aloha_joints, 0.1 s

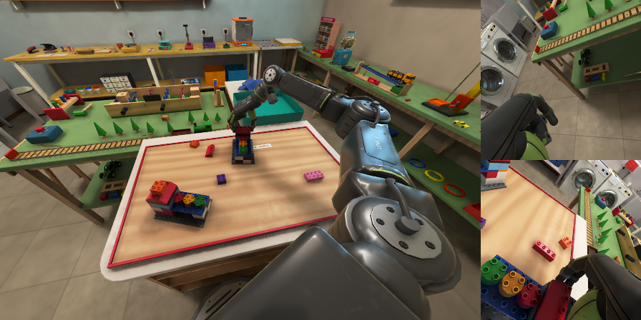R joints 87 64 -80 72 114 -71 -51, 539 -386 107, 2 0 -100, 58 81 1, 57, tips 15 11 124, 24 83 125, 6 83 125, -10 43 56, -22 41 51. L joints -38 131 22 95 96 -39 46, 548 374 130, -4 -1 -100, -99 -16 4, 33, tips 15 -14 110, 15 -80 111, 6 -44 74, -10 -41 66, -22 -40 59. Torso joints 317. Base. Head -36 45. Camera 87 -47 488, 57 -41 -71, -58 -81 0
[-0.659, 2.295, 0.385, 1.662, 1.675, -0.679, 0.803, 0.35, 0.015, -0.014, 0.110, 0.015, -0.080, 0.111, 0.006, -0.044, 0.074, -0.010, -0.041, 0.066, -0.022, -0.040, 0.059, 1.513, 1.123, -1.391, 1.256, 1.989, -1.235, -0.886, 0.60, 0.015, 0.011, 0.124, 0.024, 0.083, 0.125, 0.006, 0.083, 0.125, -0.010, 0.043, 0.056, -0.022, 0.041, 0.051, 0.317, 0.000, 0.000, 0.000, -0.623, 0.787]

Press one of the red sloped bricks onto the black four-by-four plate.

[-0.660, 2.296, 0.386, 1.660, 1.677, -0.680, 0.802, 0.35, 0.015, -0.013, 0.110, 0.016, -0.081, 0.110, 0.006, -0.044, 0.074, -0.010, -0.041, 0.065, -0.021, -0.040, 0.059, 1.494, 1.122, -1.395, 1.257, 1.990, -1.221, -0.894, 0.44, 0.019, 0.054, 0.112, 0.022, 0.061, 0.122, 0.005, 0.062, 0.120, -0.010, 0.043, 0.055, -0.021, 0.041, 0.052, 0.317, 0.000, 0.000, 0.000, -0.623, 0.787]
